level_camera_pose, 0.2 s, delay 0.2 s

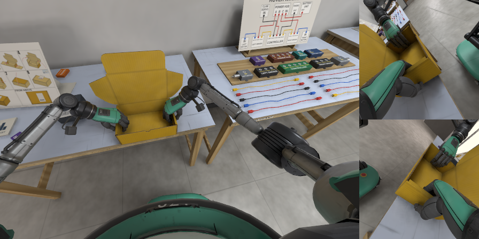R -27 534 381, -1 100 0, -97 -1 -25, 3, tips 16 40 122, 19 58 124, 5 58 124, -12 59 120, -27 58 109. L -275 523 317, -1 100 0, -96 -1 -26, 4, tips 15 -47 121, 20 -65 124, 4 -67 123, -12 -67 121, -28 -70 109. Base. Head -5 50. Camera 1338, 1 81 59, 100 -1 0
R493633345499600500403499475003t500500500i500500500m500500500r500500500l500500500 L431631329499600500404499474004t500500500i500500500m500500500r500500500l500500500 B500500500 E500500

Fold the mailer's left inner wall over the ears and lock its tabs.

R493637345500600500403500475000t505534480i502478490m500489495r500497499l501499500 L432634330499600500403499474000t505470481i500515495m500505498r500502499l500499500
